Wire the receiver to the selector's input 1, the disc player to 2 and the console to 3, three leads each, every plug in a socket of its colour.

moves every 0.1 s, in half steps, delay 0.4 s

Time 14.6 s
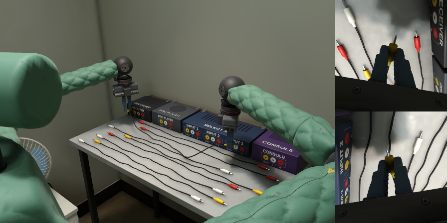C523 R547641498500600500478500403011e584591376 L444641588500600500595500532011e333605530

R438500560500462500500 L492500513500538500500
R439504561500462498500 L492502513502538500500
R437506562502462498500 L492504513502538500500
R439508563502460500500 L494508513500538500500
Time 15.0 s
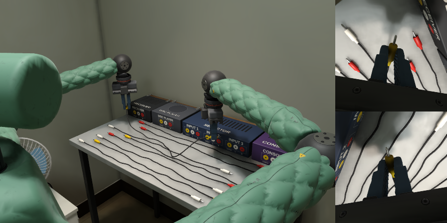C523 R534640511500600500507500400011e575590391 L443640592500600500600500504011e333604531

R441512563502460500500 L496512516500538500500
R445520561502462500500 L498518518500538500500
R449526562502462500500 L498522518500538500500
R464532556500462500500 L502530518500538500500
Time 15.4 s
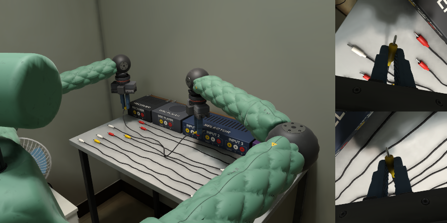C523 R521642525500600499535499406011e563591405 L441642595500600500597500476011e334605531

R478538547500464500500 L508538519502536500500
R494536529502476498500 L512536516502524500500
R502528514502488498500 L511526511500512500500
R503512504502496500500 L506512503e519504507
